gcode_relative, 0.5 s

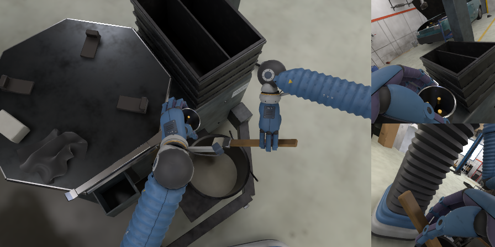R 621 -76 439, -37 -14 -92, -86 42 28, 22, tips 16 26 145, 22 64 143, 6 63 142, -11 59 138. L 673 207 611, 27 -34 -90, -96 -20 -21, 70, tips 15 0 146, 23 -84 143, 6 -86 143, -11 -84 137. Camera 389 277 1405, 34 -7 -94, -18 -98 1

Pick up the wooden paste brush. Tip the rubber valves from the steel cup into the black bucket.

T1 G91 G1 X-1.3 Y-36.3 Z37.5 A-12.4 B6.3 C-14.9 S7.8
T1 M100 (thumb) -1.4 0.1 -0.7
T2 G91 G1 X-55.6 Y-91.1 Z-40.4 A19.7 B-1.5 C-14.0 S54.6
T2 M100 (thumb) -0.8 1.2 0.9
